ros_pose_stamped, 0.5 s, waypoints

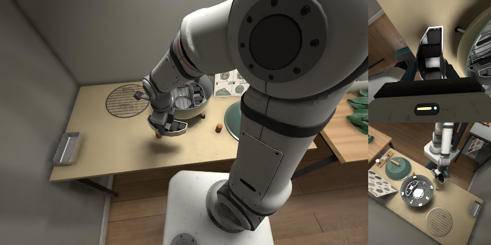R 326 252 950, 1 0 -100, 98 -21 1, 65. Camera -7 154 1490, 54 3 -84, 6 -100 0
pose: {position: {x: 0.3261, y: 0.2518, z: 0.9499}, orientation: {x: 0.779, y: 0.627, z: 0.005, w: 0.001}}
gripper: {position: 0.0648}

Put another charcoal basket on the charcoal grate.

pose: {position: {x: 0.3621, y: 0.2563, z: 1.0296}, orientation: {x: 0.885, y: 0.466, z: 0.006, w: 0.002}}
gripper: {position: 0.0533}
